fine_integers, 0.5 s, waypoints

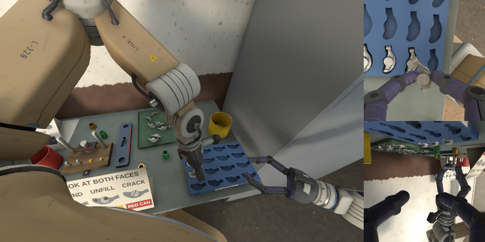R 339 -92 949, 9 98 -18, -100 9 0, 39, tips 0 -28 146, 0 27 146. L 275 63 915, -1 -21 -98, -72 -67 15, 16, tips 0 16 146, 0 -16 146. Base. Head 25 47. Camera 96 32 1347, 62 29 -73, 42 -91 0
33894,-9198,94882,-12666,13861,10630,3924,0,-2843,14619,0,2741,14635,27461,6283,91460,27050,-11574,1091,1555,0,1622,14557,0,-1593,14622,0,0,0,4309,8195

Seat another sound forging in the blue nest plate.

33881,-9211,94892,-12672,13867,10622,3982,0,-2899,14580,0,2775,14605,25224,4335,88157,25573,-18192,-30,58,0,620,14186,0,-19,14025,6,-11,-3,4282,8193
